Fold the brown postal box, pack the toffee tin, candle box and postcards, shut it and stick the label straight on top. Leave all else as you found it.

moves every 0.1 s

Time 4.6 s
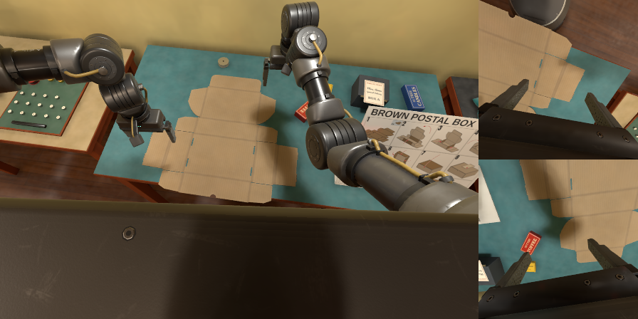C566 R537648382500600500400500504110e552610308 L435659338500600500400500504110e382570318

hold
B500500502
B500500507
B500500515
B500500524
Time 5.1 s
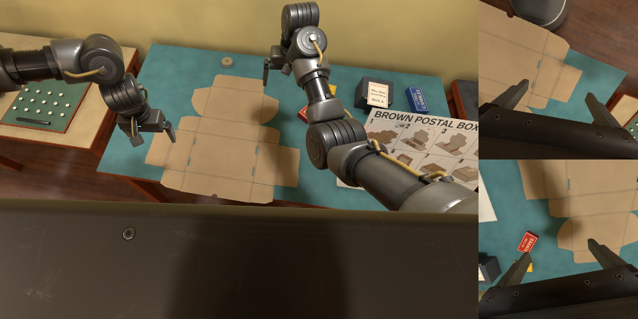C566 R537648382500600500400500504110e552610307 L435659337500600500400500504110e383570319

B500500531
R498499500 L498500499 B500500538
B500500545
R499500500 B500500552
R499500499 B500500558
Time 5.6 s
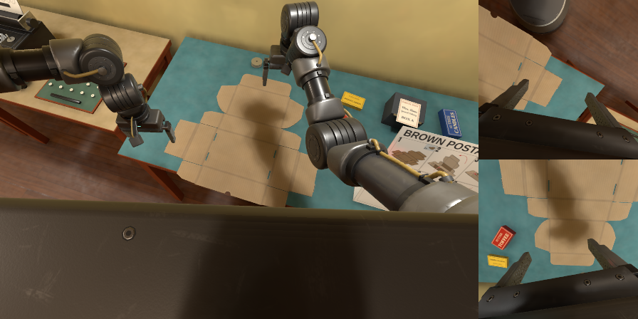C566 R537648382500600500400500504110e554610307 L435659337500600500400500504110e384570320

B500500563
B500500569
R499500500 L499500499 B500500573
B500500578
R499499500 B500500582
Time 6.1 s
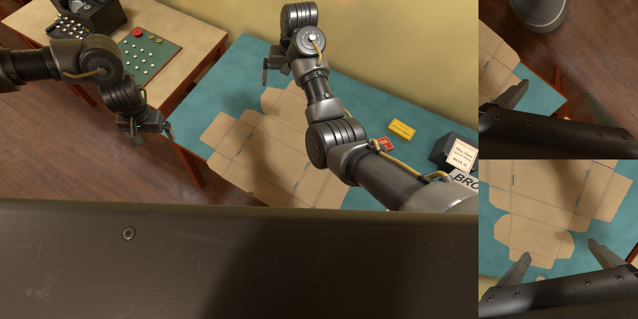C566 R537648382500600500400500504110e554610306 L435659337500600500400500504110e385570321

B500500585
B500500586
B500500587
B500500589
B500500588
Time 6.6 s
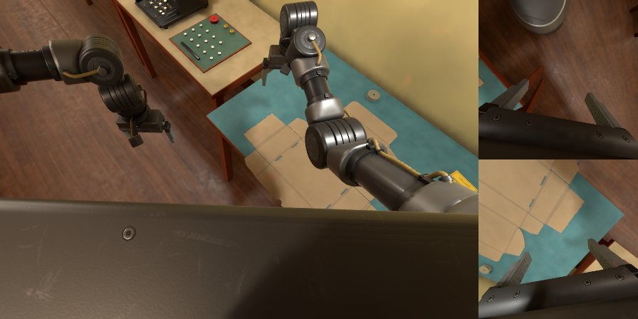C566 R536648382500600500400500504110e554610306 L435659337500600500400500504110e385570321

B500500587
B500500586
B500500585
B500500582
B500500578
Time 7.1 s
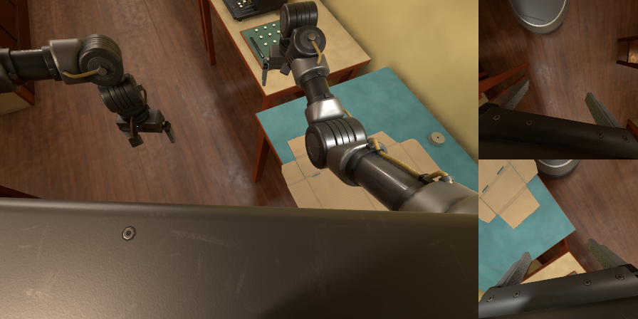C566 R537648382500600500400500504110e554610306 L435659337500600500400500504110e385570321

B500500575
B500500569
B500500565
B500500560
R501500499 B500500552
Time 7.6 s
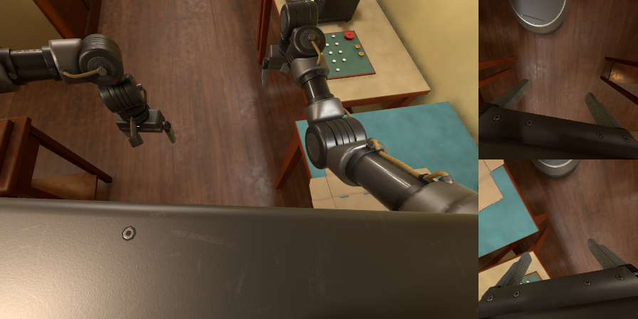C566 R537648382500600500400500504110e554610307 L435659337500600500400500504110e384570320

B500500546
R502500500 B500500539
R502500500 B500500532
L502499501 B500500525
B500500517
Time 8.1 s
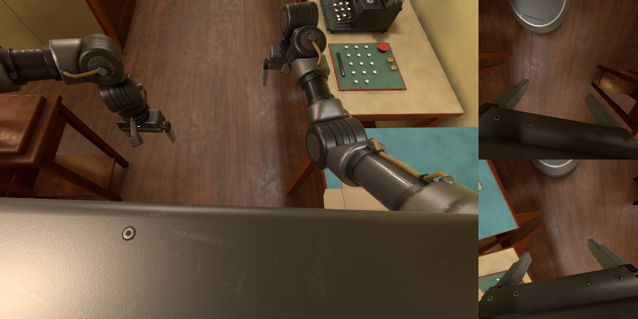C566 R537648382500600500400500504110e553610307 L435659337500600500400500504110e383570319

R502500500 B500500509
R502500500 L501500500 B503500503
B513500500
B526500499
B540500499
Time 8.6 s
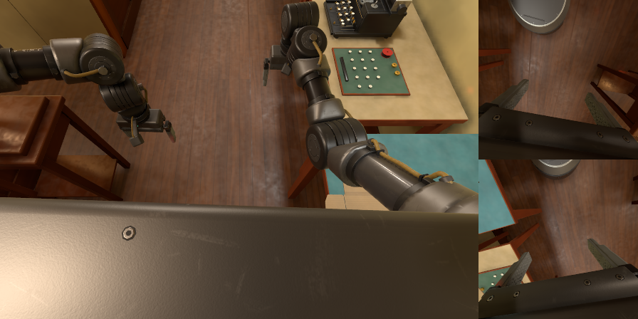C566 R537647383500600501400500504110e552610308 L435659338500600501400500504110e382570318

B550500499
B559500500
B562500500
B562500500
B557500499
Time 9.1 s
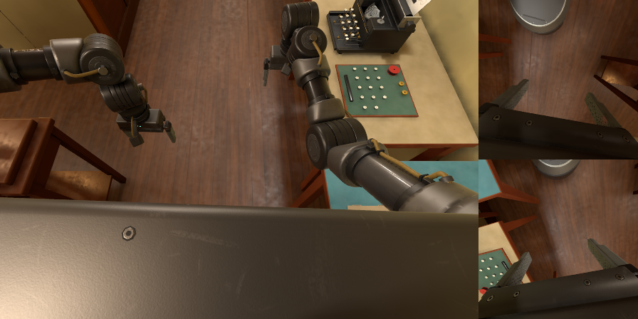C566 R537648382500600500400500504110e552610304 L435659337500600500400500504110e382569315

B550500500
B539500500
B527500500
hold
B502500497
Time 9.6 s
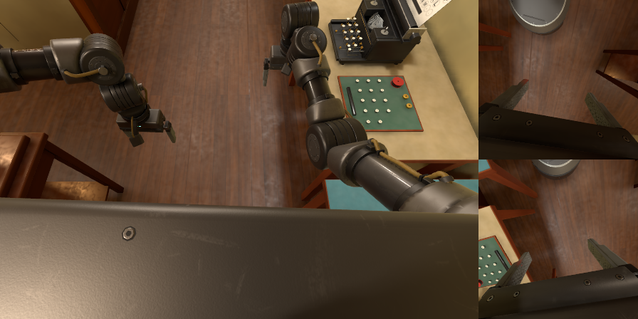C567 R537649381500600499400500504110e552610306 L435660337500600499400500504110e382569316

B499500491
B500500483
B500500475
R502503503 L502502504 B500500468
R502501502 B500500461
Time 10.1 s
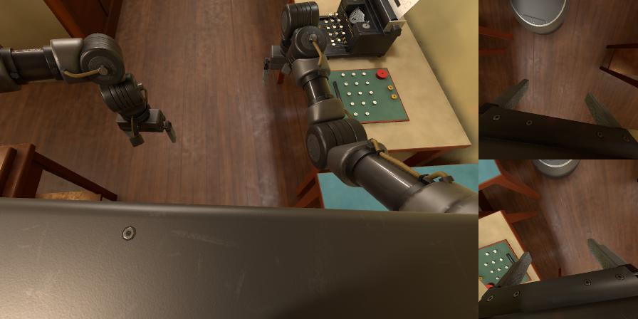C566 R537648382500600500400500504110e551610308 L435659337500600500400500504110e381570316

R502499499 B500500455
B500500449
B500500443
B500500437
R501501501 L501500501 B500500432
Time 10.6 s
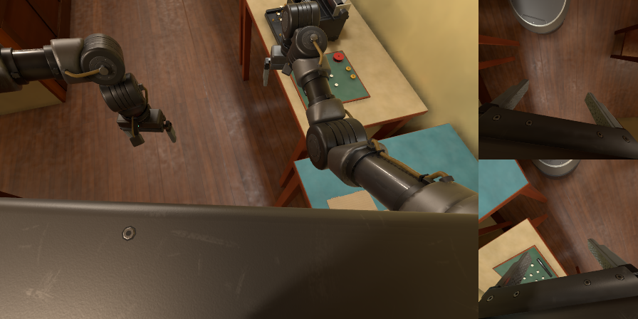C566 R538648382500600500400500504110e551610309 L435659338500600500400500504110e380570315

B500500428
B500500423
L501499499 B500500419
B500500416
B500500414
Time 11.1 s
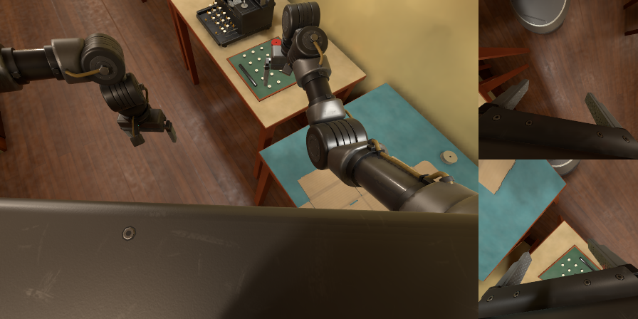C566 R538648382500600500400500504110e550610309 L436659338500600500400500504110e380570315

B500500412
B500500411
R501499499 B500500410
L501499500 B500500412
B500500411
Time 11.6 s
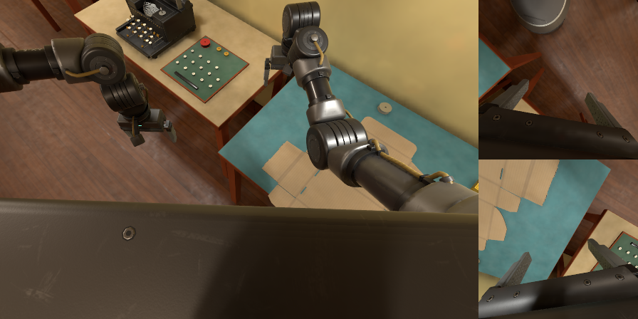C566 R538648382500600500400500504110e550610309 L435659338500600500400500504110e380570315

B500500412
L500500499 B500500414
B500500417
B500500421
B500500425
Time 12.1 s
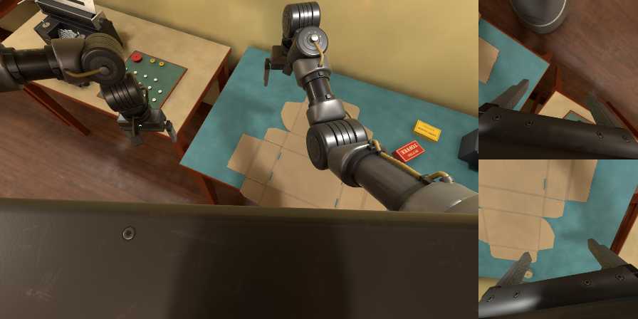C566 R538648382500600500400500504110e550610309 L435659338500600500400500504110e380570315

B500500429
B500500434
B500500438
R499500500 B500500444
L499500499 B500500450
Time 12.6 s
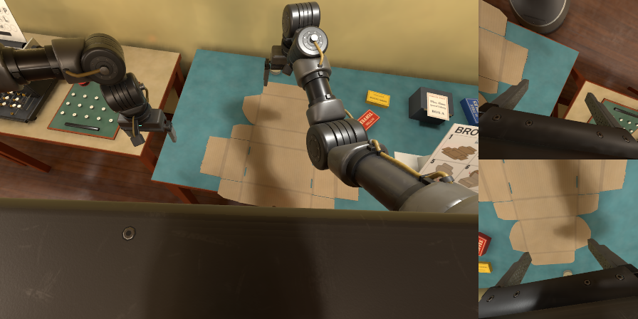C566 R538648382500600500400500504110e551610308 L435659338500600500400500504110e381570316

B500500457
R499499499 B500500464
B500500471
B500500478
R499500500 B500500485
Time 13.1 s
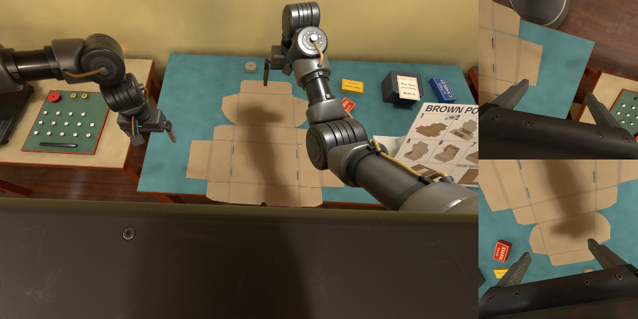C566 R538648382500600500400500504110e552610308 L435659338500600500400500504110e382570318

R498500500 L499500499
hold
hold
L499499500
hold
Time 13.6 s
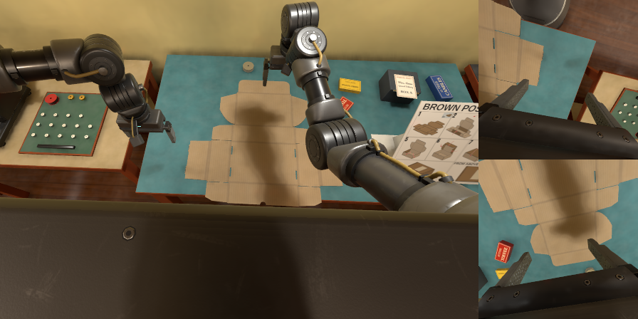C566 R537648382500600500400500504110e552610308 L435659337500600500400500504110e383570318

hold
L501500500
hold
hold
hold
R500503500e500503500 L500503500e500503500
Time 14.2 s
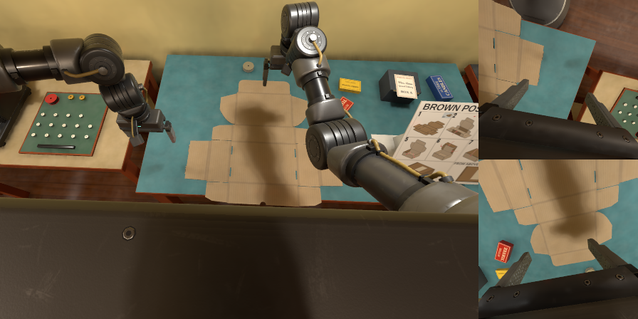C566 R537648382500600500400500504110e552610308 L435659338500600500400500504110e382570318

R500510500e500511500 L500510500e500510500
R500519500e500519500 L500519500e500519500
R500525500e500524499 L500525500e500524500
R500527500e500524499 L500526500e500526500
R500524500e500523500 L500524500e500524500
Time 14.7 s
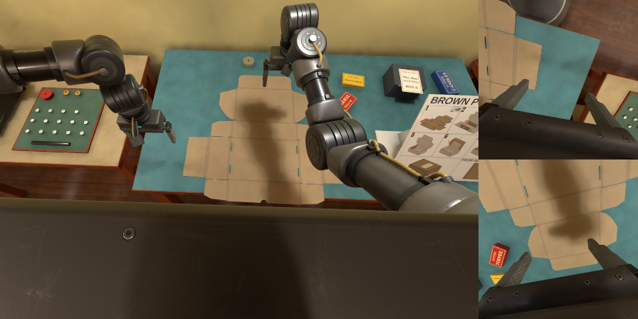C566 R537649382500600500400500504110e552610307 L435660337500600500400500504110e382570318

R500517500e500520501 L501517500e500519500
Re500512501
hold
hold
R500501499 L499501499
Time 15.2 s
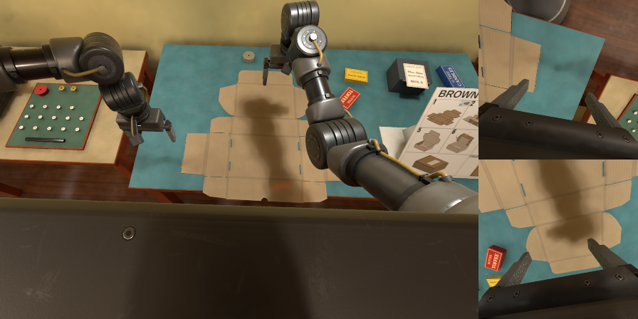C566 R537647382500600500400500504110e552610308 L435659338500600500400500504110e382569318

hold
hold
R505500510510498499500 L502500503502506498500e496494499
R510501521520496497494 L504499505503513495497e494490498
R516502530531494495500 L506498508505519493500e489492494
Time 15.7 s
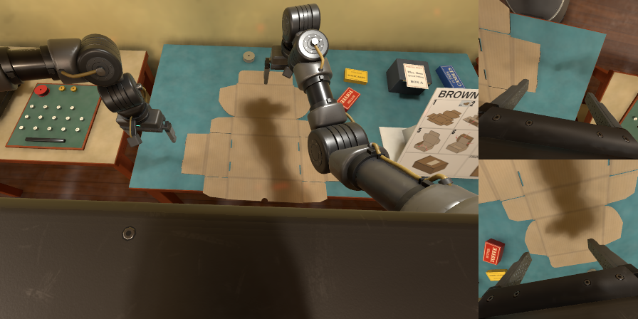C566 R539648386502599513400502501110e555613305 L436659338503600502401503512110e381568318

R520502533536492493487 L507497509506523491495e486496490
R524502528538488489500 L507498510506526490500
R526502520537484484493 L508498511507527489500
R525505506535481479500 L508498512507528489500
R522507493532479477493e584495480 L508497512507528489496
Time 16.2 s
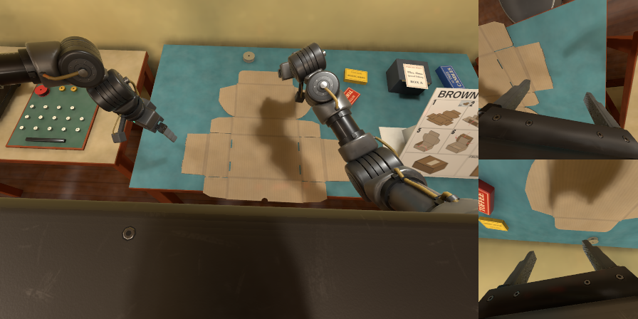C566 R550649398512572569405528487090e582622293 L439658344522597507417515554105e374567312

R517510478528477475500e574488482 L509497512507528489500
R512511466525476473493e558489481 L508498511508527489500
R507511455521476474500 L507498511510527490500
R503512447517476476495 L507498511512526490496
R499511445513478479500 L507498511514524491500
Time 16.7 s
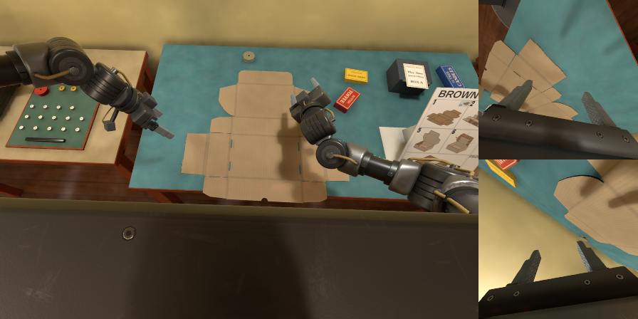C566 R555654380500535594435571473071e610618282 L443657350542591506454516588097e371568309

R497511443511480481495 L507498511516523491500
R496509444509482485500e523499472 L508498511517523491500e495502494
R495510443508483487496e523496472 L508498512518523490496e497502496
R495510445506484489500e521495474 L508497512518523490500
R495510443505484490496e519495473 L507498512518523490500
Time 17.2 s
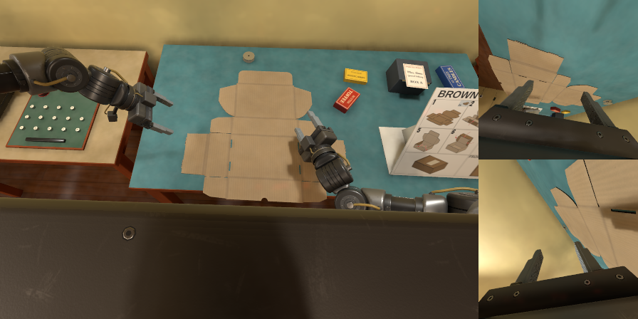C566 R553659351478524594466589469062e622618268 L447656355560580510494492600093e370570307

R496510443504485492500e519495474 L508498512518523490500
R496509443504486493497e517495475 L508498511518522490496
R497510444503487494500e515495475 L508498511519521491500
R498509444502488495496e514493476 L507498511521519491500
R498510444502488496500e512493477 L507498511523516491500
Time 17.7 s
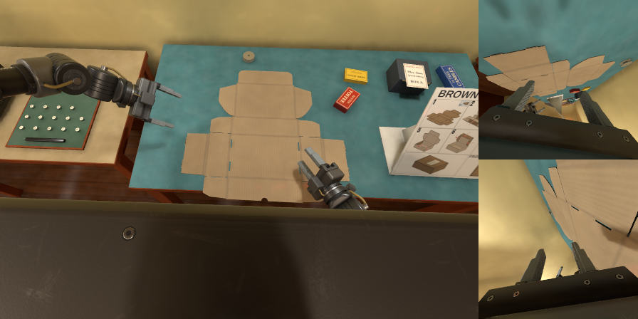C566 R551664323459523588485594468051e630614255 L451655361575565508526459587089e372573309

R498511443502488496497e510495478 L507498511525515491496
R499516443502489497500e507497478 L508498511526514491500
R500519446501490498500e503500480 L508498512526514491500
R501524450501491499500 L508499512525513491500
R500528456502492498494 L508498512525513491496
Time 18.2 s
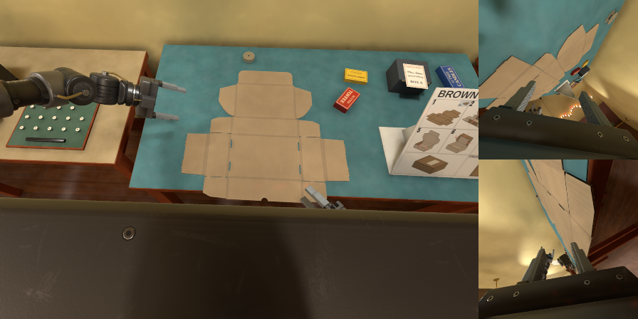C566 R551672295444523580495595469048e633613244 L455654367587548512535423553085e376579309

R496529472509494498500 L507498511524513492500
R491528489518497498500 L506498510523512492500
R488525502522498499500 L505499508519511493500
R489521508521500499500e452533478 L505499507515508495500
R494512507512500499500e470520483 L503499504509505497500
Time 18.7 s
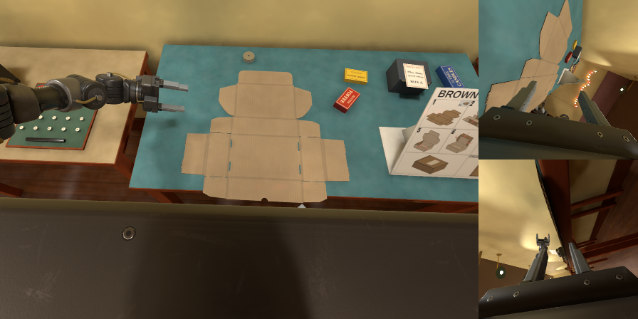C566 R547685289439503580499600496042e616627235 L458653372594532508531406515081e383586312

R498506502505501499497
R501501500501500499497
R501500500500500500497
hold
hold
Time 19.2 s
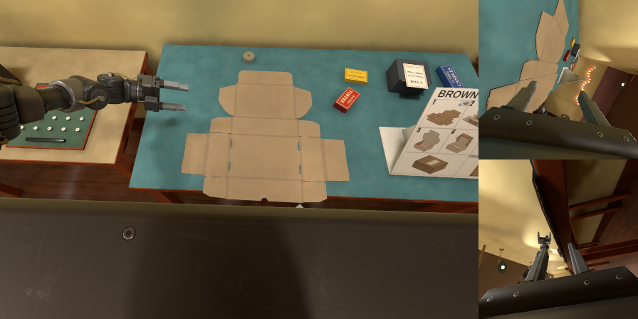C566 R546686290440500580500600500039e613629233 L458653372595531508530405511081e384586312

hold
hold
R495500505500500500496
R491500511500500500491
R488500516
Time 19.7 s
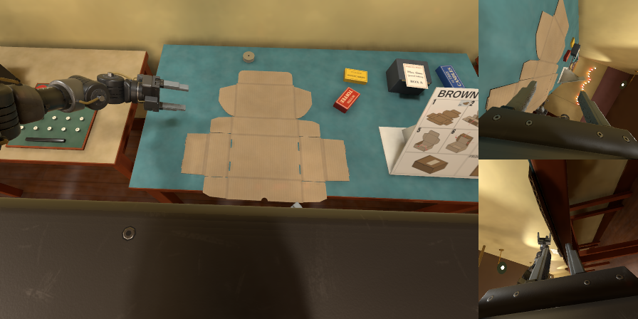C566 R544687293440500580500600500030e612630234 L458653372595531508530405511081e384586312

R488500516499500500496
R488500516
R490500513500500500500
R494500509
R497500503500500500474
